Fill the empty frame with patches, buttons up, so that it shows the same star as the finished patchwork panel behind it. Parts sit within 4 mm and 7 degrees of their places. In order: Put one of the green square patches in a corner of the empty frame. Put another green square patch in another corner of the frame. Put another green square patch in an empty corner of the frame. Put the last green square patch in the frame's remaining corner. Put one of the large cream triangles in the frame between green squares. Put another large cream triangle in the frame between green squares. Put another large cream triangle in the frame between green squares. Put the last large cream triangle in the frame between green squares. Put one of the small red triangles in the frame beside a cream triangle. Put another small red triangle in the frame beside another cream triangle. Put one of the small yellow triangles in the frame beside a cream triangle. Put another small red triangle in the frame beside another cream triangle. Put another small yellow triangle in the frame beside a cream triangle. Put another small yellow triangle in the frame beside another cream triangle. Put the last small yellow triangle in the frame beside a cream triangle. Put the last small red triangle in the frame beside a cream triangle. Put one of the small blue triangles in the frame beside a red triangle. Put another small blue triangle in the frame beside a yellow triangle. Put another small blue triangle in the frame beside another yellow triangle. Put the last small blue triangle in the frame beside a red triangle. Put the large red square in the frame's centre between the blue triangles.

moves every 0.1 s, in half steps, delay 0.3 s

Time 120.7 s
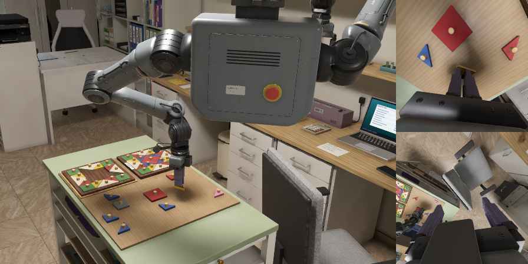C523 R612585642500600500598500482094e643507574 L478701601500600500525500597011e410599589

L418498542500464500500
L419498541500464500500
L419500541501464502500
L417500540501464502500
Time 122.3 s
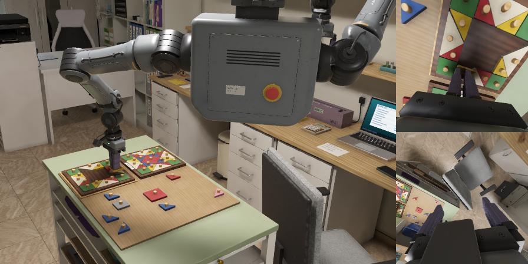C523 R612585642500600500598500482094e643507574 L415704633500600500430500571011e400583582

hold
L500502500
L502510499500498500500
L504516500
L505514502
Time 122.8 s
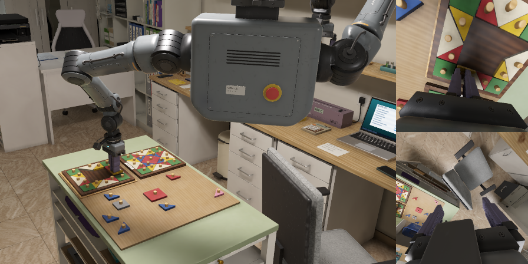C523 R612585642500600500598500482094e643507574 L415706633500600500429500571011e401584582

L505508502
L502506499
L500506500
hold
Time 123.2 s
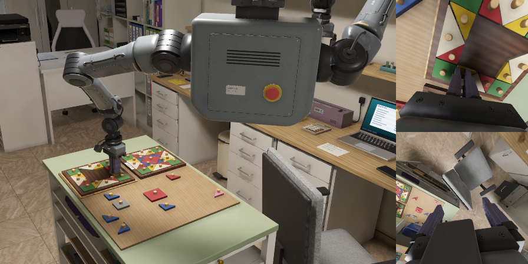C523 R612585642500600500598500482094e643507574 L416708633500600500429500570011e402586583

hold
L500504500500498500510
L500504500500498500507
hold
hold
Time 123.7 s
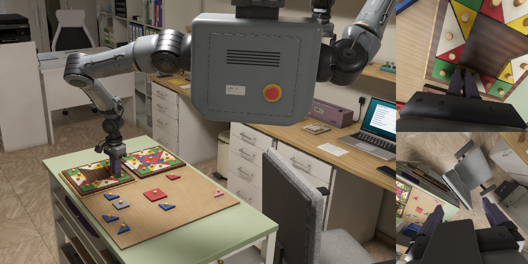C523 R612585642500600500598500482094e643507574 L416709633500600500428500570011e402586583

hold
hold
L499490498
L499470498
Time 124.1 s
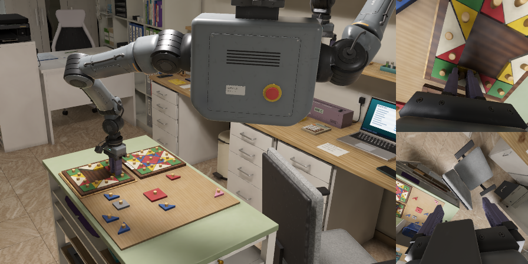C523 R612585642500600500598500482094e643507574 L416709633500600500428500569018e402587583

L513460501
L539464500
L566478499500502500512
L585492498
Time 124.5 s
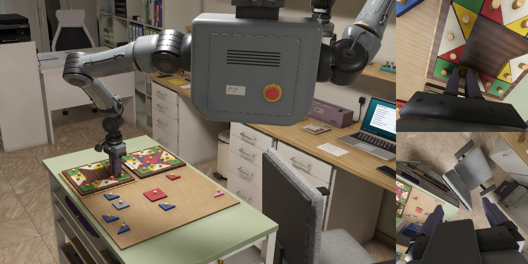C523 R612585642500600500598500482094e643507574 L416705633500600500428500569018e400583582

L600500498
L606500496
L606500496
L606502498
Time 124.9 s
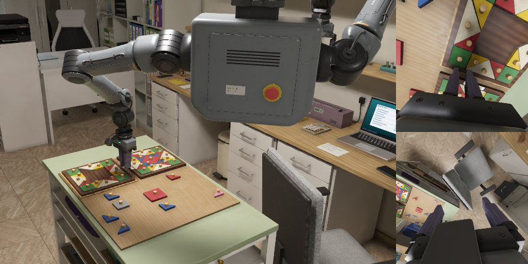C523 R612585642500600500598500482094e643507574 L432701633500600500428500570021e402586584

L606502498500502500500
L602500498
L588504496e544534537
L572514498e540530532
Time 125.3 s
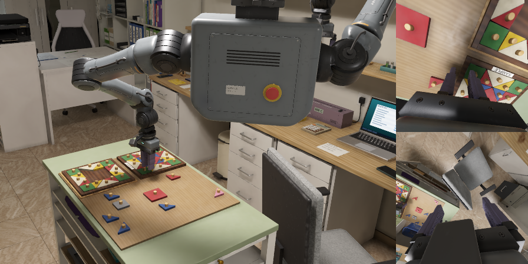C523 R612585642500600500598500482094e643507574 L456701632500600500429500570030e409595591

L547516499
L520510497
hold
hold
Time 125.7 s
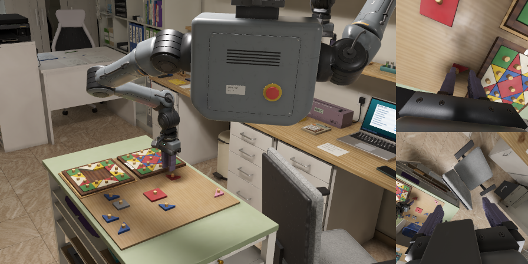C523 R612585642500600500598500482094e643507574 L474703632500600500429500570030e418602598

hold
L498524501
L498544501500500500470
L501534497
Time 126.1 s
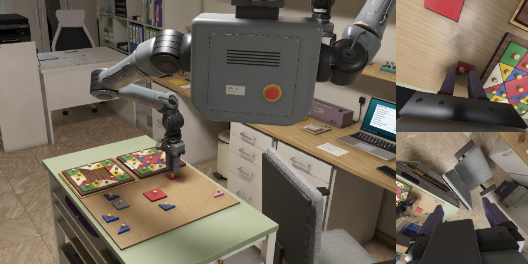C523 R612585642500600500598500482094e643507574 L475704631500600500429500570030e418602598

L500512500
L499502503
hold
hold
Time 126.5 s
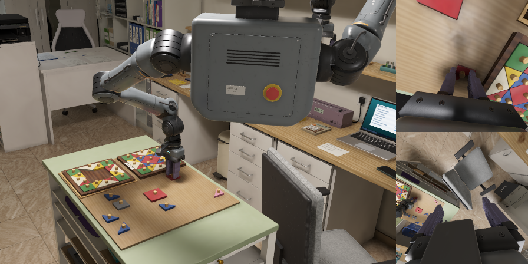C523 R612585642500600500598500482094e643507574 L475710631500600500429500570022e420605597

hold
hold
L500480500
L496460500
L473458502
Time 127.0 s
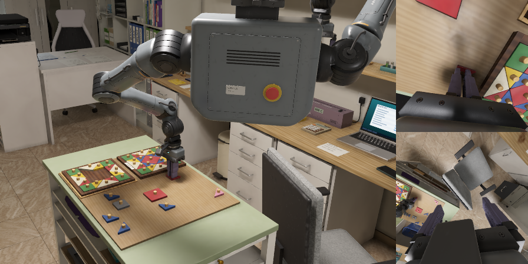C523 R612585642500600500598500482094e643507574 L475710632500600500429500570011e420605597

L450466504
L427480506
L410492506
L400500506
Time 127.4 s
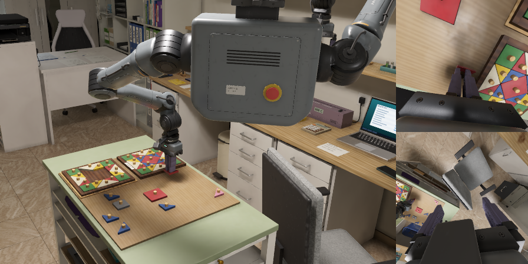C523 R612585642500600500598500482094e643507574 L469702632500600500429500570011e414599595

L397500509500502500500
L396500507
L396500507
L396500507
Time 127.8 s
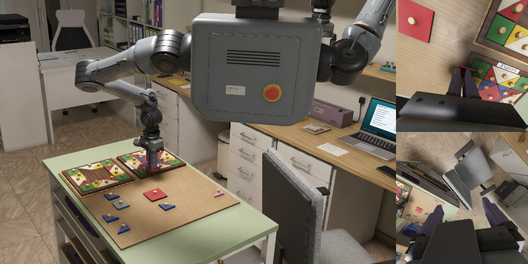C523 R612585642500600500598500482094e643507574 L448701634500600500430500571011e406591588

L396498507
L396498507
L396500507
L398500509
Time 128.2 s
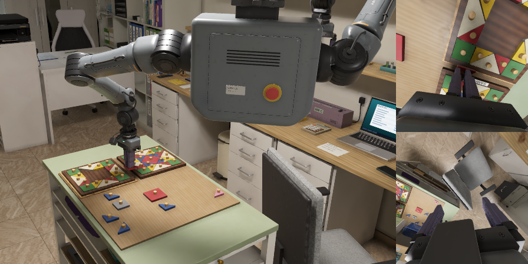C523 R612585642500600500598500482094e643507574 L424701635500600500430500571011e401585583

L398500507
L400500506500502500500e502496506
L407500508
L422502508
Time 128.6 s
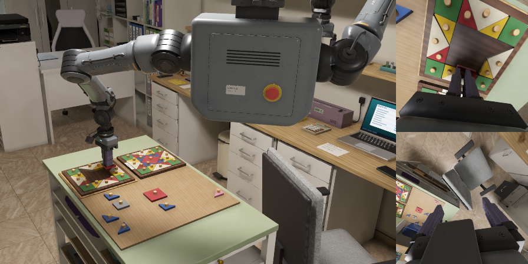C523 R612585642500600500598500482094e643507574 L401701637500600500430500571011e400583581

L439508504
L467520502
L488528502
L498520501
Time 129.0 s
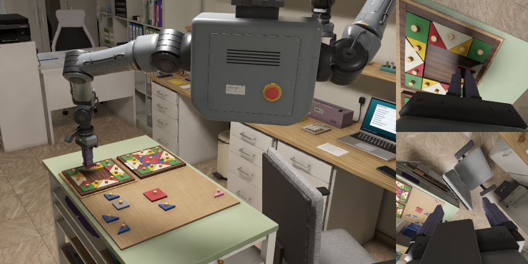C523 R612585642500600500598500482094e643507574 L383701638500600500430500572011e402585584

hold
hold
L502500499
L502502499
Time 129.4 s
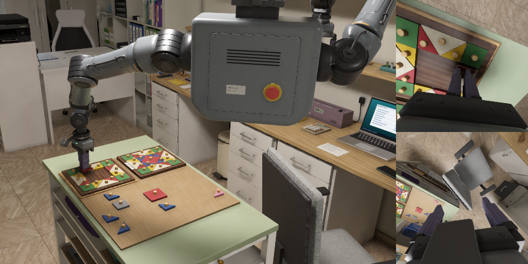C523 R612585642500600500598500482094e643507574 L382705639500600500430500572011e404588586

L498510501
L496516501
L497514503
L493508505
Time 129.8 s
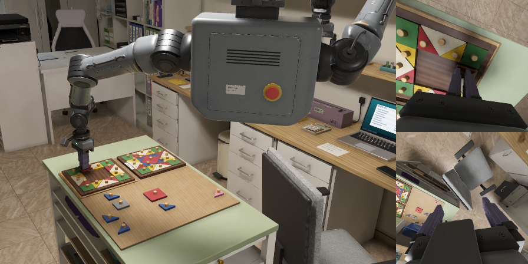C523 R612585642500600500598500482094e643507574 L381706639500600500430500572011e404589586

L495506504
L499504503
hold
L500502500
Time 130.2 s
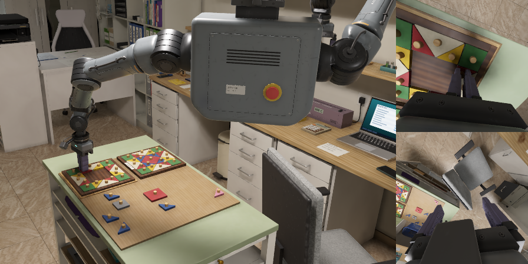C523 R612585642500600500598500482094e643507574 L380709639500600500430500572011e406591588

hold
hold
L502502499500500500510
L502502499500500500507
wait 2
L500490500
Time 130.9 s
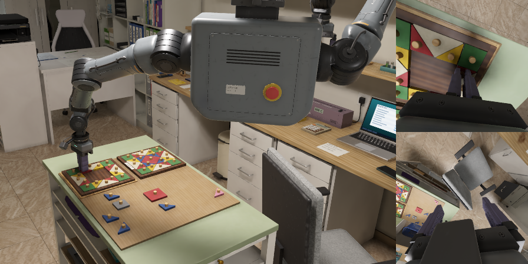C523 R612585642500600500598500482094e643507574 L380709639500600500430500572013e406591588

L498470501
L507460489
L523464470
L540478446500500500512
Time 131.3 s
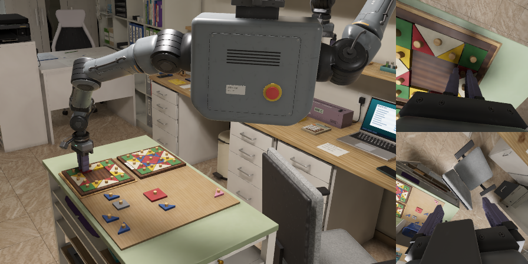C523 R612585642500600500598500482094e643507574 L381706639500600500430500572018e405589587

L553492431
L562500421500498500500
L568500414
L568500414
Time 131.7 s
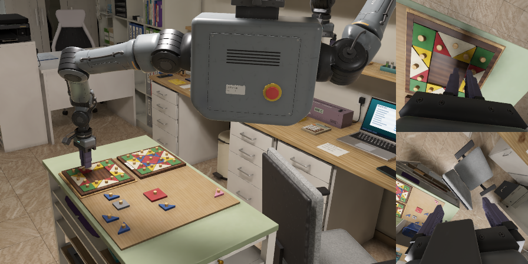C523 R612585642500600500598500482094e643507574 L389701629499600500430499572018e397578577

L567500412
L568502414
L563502418
L556506427499498498500
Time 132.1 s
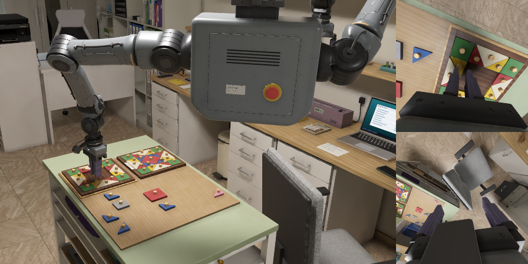C523 R612585642500600500598500482094e643507574 L404701610499600500430499571020e394568570

L546514442
L530516461
L513508484
hold
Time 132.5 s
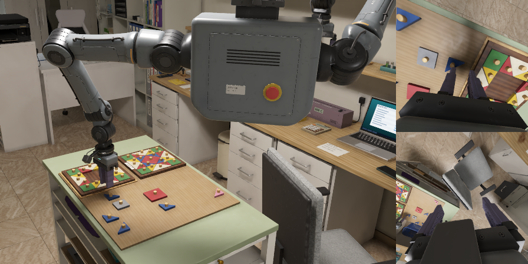C523 R612585642500600500598500482094e643507574 L416702593499600500429500570030e394565567

hold
hold
L500524500
L499546498500500500470
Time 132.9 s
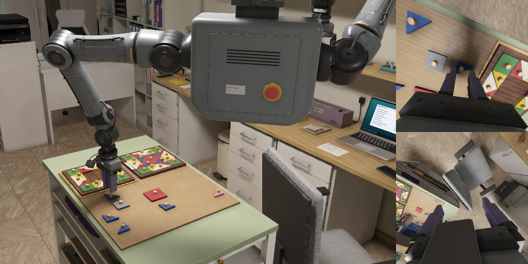C523 R612585642500600500598500482094e643507574 L418703591500600500429500570030e394566568

L501536497
L500514500
hold
hold
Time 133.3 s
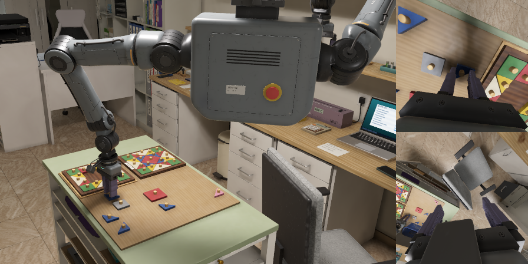C523 R612585642500600500598500482094e643507574 L418710591500600500429500570030e394572569

hold
hold
hold
hold
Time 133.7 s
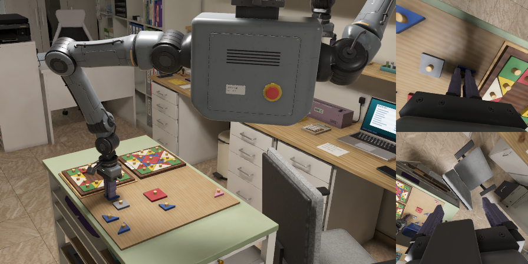C523 R612585642500600500598500482094e643507574 L418710591500600500429500570011e394572569

L500480500
L497460503
L482456520
L468464540
L452478561500502500500
L441492571
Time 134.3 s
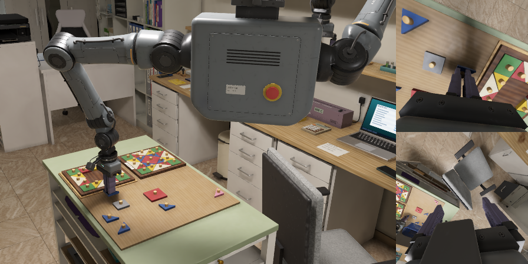C523 R612585642500600500598500482094e643507574 L416703593500600500429500570011e394566568

L439500577
L441502576
L449504564
L460508547500502500500
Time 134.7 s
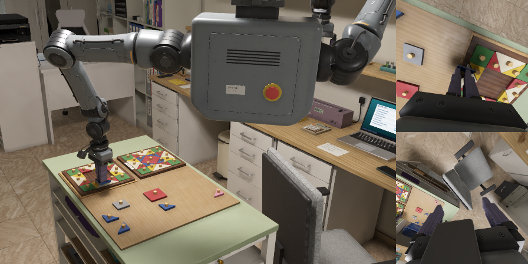C523 R612585642500600500598500482094e643507574 L404701608500600500430500571011e394567569

L478518527
L491528510
L498522501
hold
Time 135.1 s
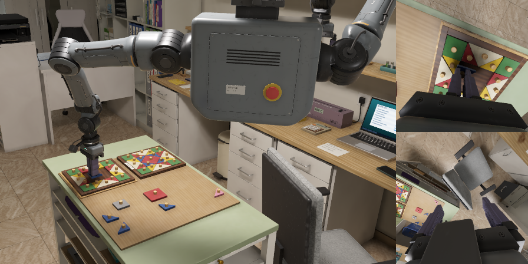C523 R612585642500600500598500482094e643507574 L395703619500600500430500572011e396574573

hold
hold
L500508500
L499516498
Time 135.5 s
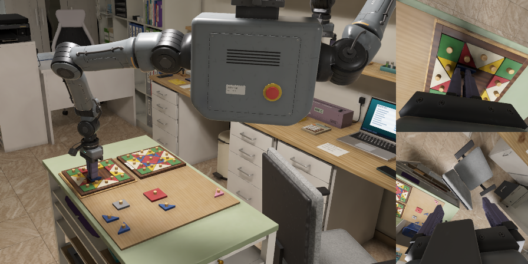C523 R612585642500600500598500482094e643507574 L395706619500600500430500572011e396576574

L501514497
L499508498
L499506498
L500506500
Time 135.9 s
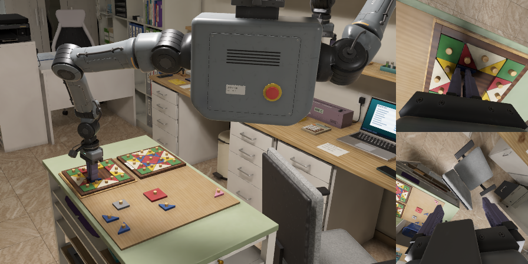C523 R612585642500600500598500482094e643507574 L395708619500600500430500572011e397578574

hold
L500502500
hold
hold
L500502500500500500510
L500502500500500500507
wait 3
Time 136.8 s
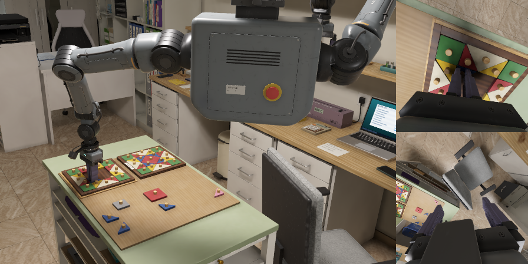C523 R612585642500600500598500482094e643507574 L395709619500600500430500572011e397579574

hold
L500488500
L500470500
L505462490
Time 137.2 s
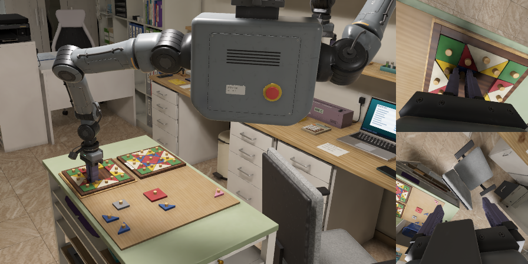C523 R612585642500600500598500482094e643507574 L395709619500600500430500572018e397579574

L515466466
L526478443500500500512
L533490423
L539498412
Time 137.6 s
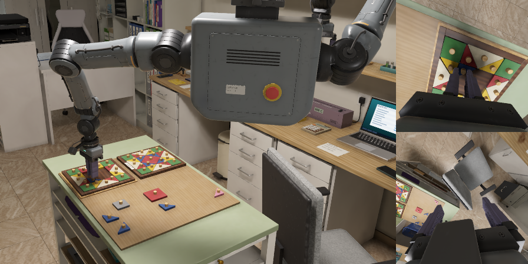C523 R612585642500600500598500482094e643507574 L397702615500600500430500572018e395572571

L542502407500498500500
L542500407e494476479
L541500405e497480480
L542500407
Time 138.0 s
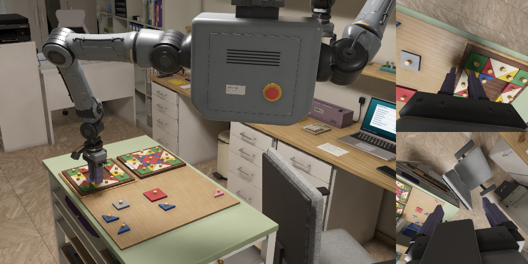C523 R612585642500600500598500482094e643507574 L405701597499600500430500571030e393563567

L542500403
L542500407
L539502410
L534506421
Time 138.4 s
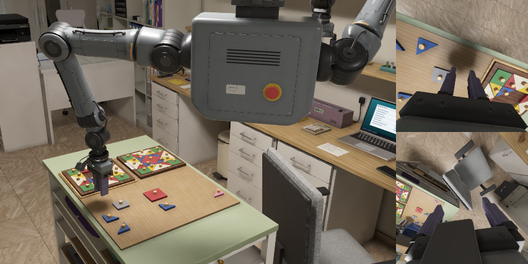C523 R612585642500600500598500482094e643507574 L414701576499600500430500571030e393559564

L529514436
L520516458
L508508482500498500500
hold
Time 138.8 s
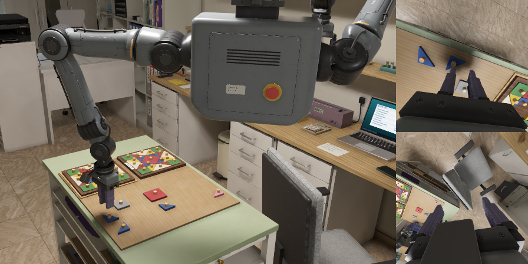C523 R612585642500600500598500482094e643507574 L422702558500600500430500571030e393562564

hold
hold
L501526502
L501546502500500500470
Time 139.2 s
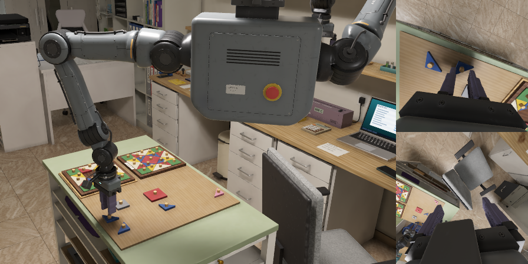C523 R612585642500600500598500482094e643507574 L423703556499600500429500570030e393563564

L504536500
L500514500
hold
hold
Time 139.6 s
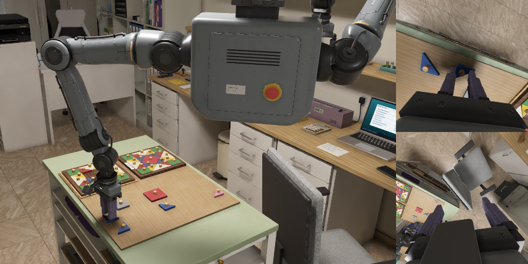C523 R612585642500600500598500482094e643507574 L423710556500600500429500570030e393570565

hold
hold
hold
hold
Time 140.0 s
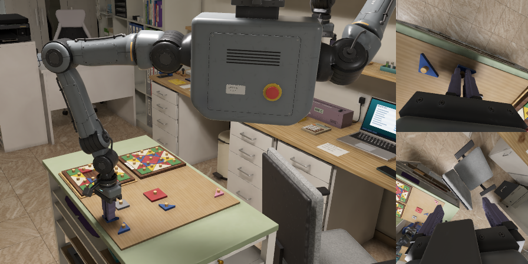C523 R612585642500600500598500482094e643507574 L423710556500600500429500570011e393570565

L500480500500502500500
L499460503500506500500
L489456517500518500500
L484464532500530500500
L478478549500534500500
L471494560500536500500
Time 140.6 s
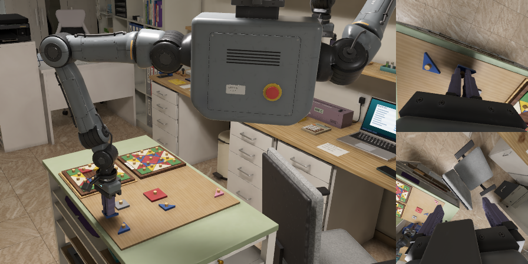C523 R612585642500600500598500482094e643507574 L422703557499600500434499575011e393563564

L467500566499536498500
L468500568500534500500
L466500568498534501500
L468500568500536500500
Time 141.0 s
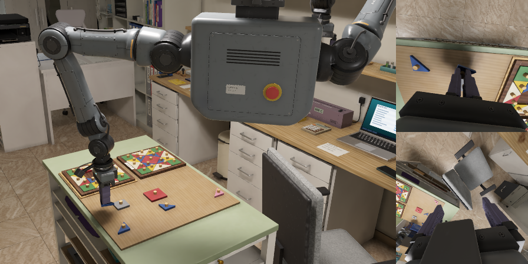C523 R612585642500600500598500482094e643507574 L416701570500600500457500590011e393559564

L468500568500536500500
L468500568500534500500
L468500568500534500500
L466500568501536502500
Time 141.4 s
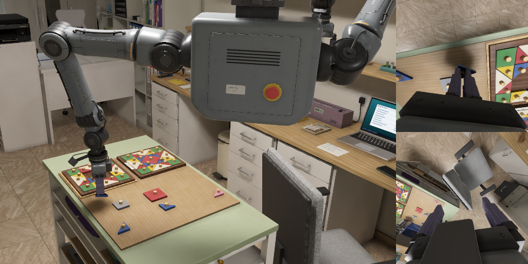C523 R612585642500600500598500482094e643507574 L409701585500600500483500599011e393560565

L466500568501536502500
L468500568500536500500
L466500568500534500500
L466500568500534500500
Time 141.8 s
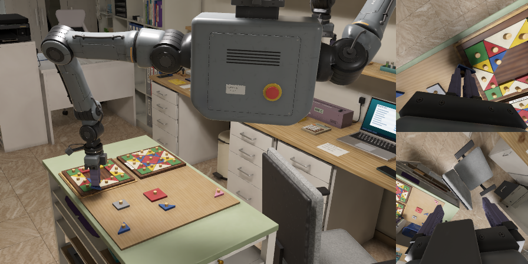C523 R612585642500600500598500482094e643507574 L402701600499600500511500599011e394564567

L468500568500536500500
L468500568501536502500
L467500566501536502500
L470500561498536501500
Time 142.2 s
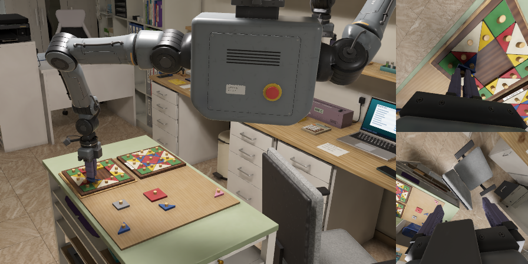C523 R612585642500600500598500482094e643507574 L394701616500600500538500593011e395571571

L475502552500532500500
L481508541500528500500
L489520521501518502500
L495528510501510502500
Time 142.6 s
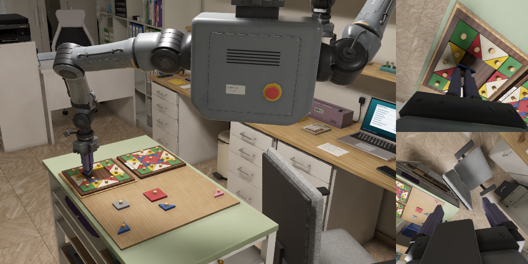C523 R612585642500600500598500482094e643507574 L388701629500600500561500579011e398579577

L498520501
hold
hold
hold
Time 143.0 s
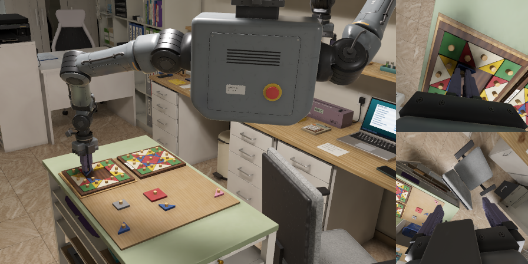C523 R612585642500600500598500482094e643507574 L386705633500600500568500573011e400584580

L501502497500498500500
L501506497
L500510500500498500500
L500512500
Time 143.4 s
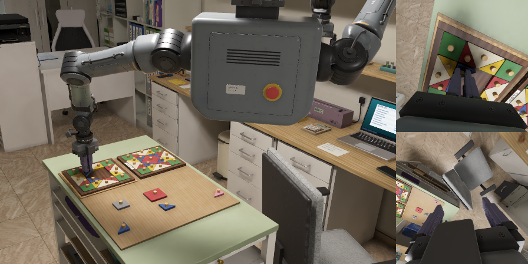C523 R612585642500600500598500482094e643507574 L386706632499600500568500574011e400584580

L498510501
L496508501
L497506503
L498508501
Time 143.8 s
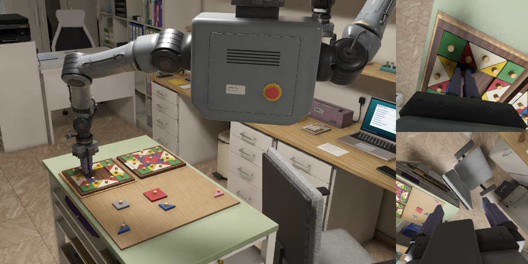C523 R612585642500600500598500482094e643507574 L386708632499600500567501574011e401586581

hold
hold
L500508500500500500510
L500508500500500500507
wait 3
